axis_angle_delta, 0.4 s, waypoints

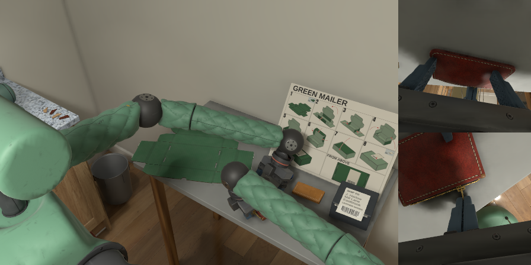R 622 -130 17, 18 -10 -98, -44 -90 1, 1. L 732 -126 21, -51 17 -84, -31 -95 0, 92. Base. Camera -44 -540 1007, 58 52 -63, 62 -78 -7

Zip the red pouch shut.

right position: 1.5 4.2 -0.1; rotation: 0.01 -0.01 -1.00 12.6; gripper: 0.0
left position: -0.1 0.0 -1.1; rotation: 0.08 -0.95 0.30 0.7; gripper: 9.2
base: 0.0 0.0 0.0
